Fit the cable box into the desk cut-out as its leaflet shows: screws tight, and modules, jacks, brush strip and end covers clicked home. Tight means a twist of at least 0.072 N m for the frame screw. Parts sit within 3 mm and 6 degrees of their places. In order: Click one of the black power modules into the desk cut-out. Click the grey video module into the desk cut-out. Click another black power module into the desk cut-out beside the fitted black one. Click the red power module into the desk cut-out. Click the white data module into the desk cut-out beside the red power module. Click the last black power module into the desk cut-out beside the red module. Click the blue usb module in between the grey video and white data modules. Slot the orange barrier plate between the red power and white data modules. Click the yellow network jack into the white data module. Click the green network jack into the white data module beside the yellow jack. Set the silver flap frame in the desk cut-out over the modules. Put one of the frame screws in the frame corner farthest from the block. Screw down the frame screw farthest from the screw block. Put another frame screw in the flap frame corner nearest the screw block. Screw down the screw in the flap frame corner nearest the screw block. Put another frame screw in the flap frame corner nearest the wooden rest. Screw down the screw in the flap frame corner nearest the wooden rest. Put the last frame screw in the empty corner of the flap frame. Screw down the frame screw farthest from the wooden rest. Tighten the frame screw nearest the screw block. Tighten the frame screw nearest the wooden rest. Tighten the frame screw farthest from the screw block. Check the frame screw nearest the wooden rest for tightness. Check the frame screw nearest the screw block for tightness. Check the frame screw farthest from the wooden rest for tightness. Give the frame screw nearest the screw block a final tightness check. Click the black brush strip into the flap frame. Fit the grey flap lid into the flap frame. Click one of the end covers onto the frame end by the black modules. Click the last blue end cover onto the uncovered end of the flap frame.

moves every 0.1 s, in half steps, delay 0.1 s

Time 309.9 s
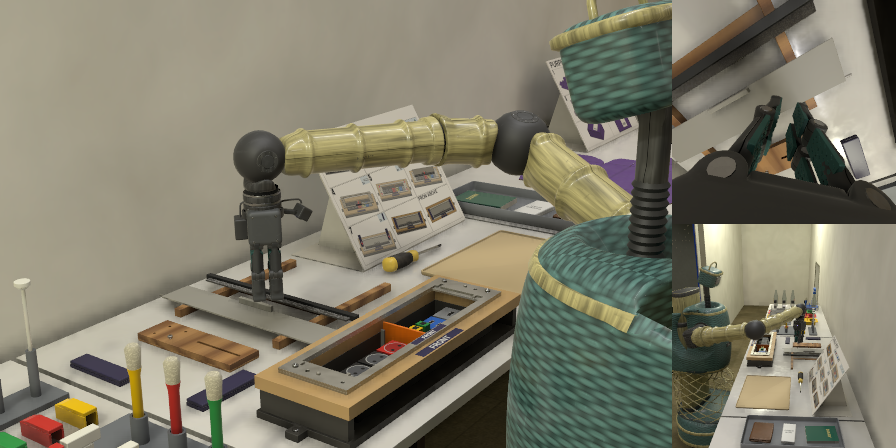C518 R460656639501600500528500404019e572606675

R405512489501416502500
R408512489501416502500
R413512489499420503500
R416510491499426503500
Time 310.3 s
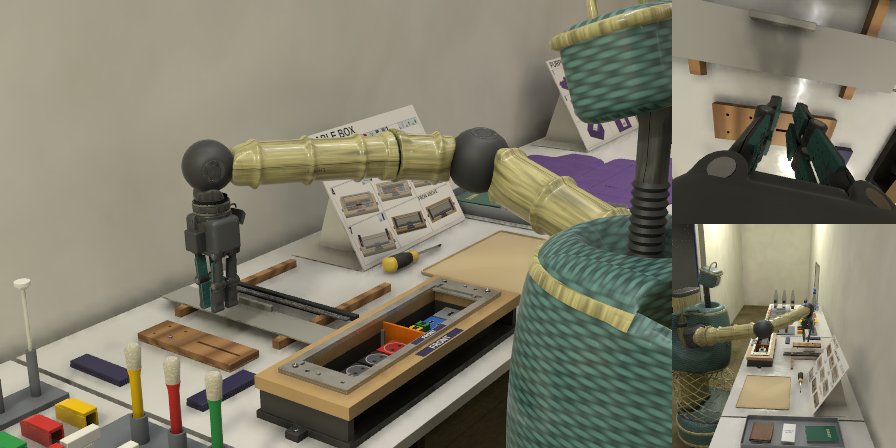C518 R440659636501600500580499440019e553611665

R430508494501438502500
R446506494501452502500
R465504496501466502500
R478502499501480502500
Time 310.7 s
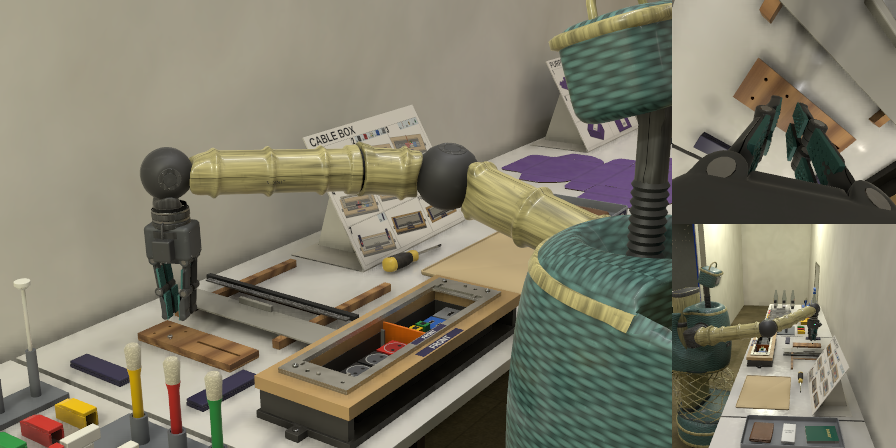C518 R426661634501600499598499480019e542614656

R491502501501490502500
R497500499
hold
hold
